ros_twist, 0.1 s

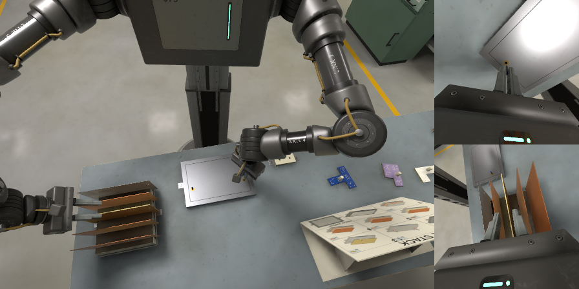R 536 -288 1032, -23 58 -78, 97 21 -13, 26. L 352 159 896, 0 0 -100, -68 -73 0, 5. Base. Camera 711 63 1717, -51 -1 -86, -3 100 0

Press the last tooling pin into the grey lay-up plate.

right_twist: {linear: {x: 0.000, y: 0.000, z: 0.000}, angular: {x: 0.00, y: 0.00, z: 0.00}}
right_gripper: {position: 0.026}
left_twist: {linear: {x: 0.002, y: 0.003, z: -0.046}, angular: {x: 0.00, y: 0.00, z: 0.00}}
left_gripper: {position: 0.000}
cmd_vel: {linear: {x: 0.000, y: 0.000}, angular: {z: 0.00}}
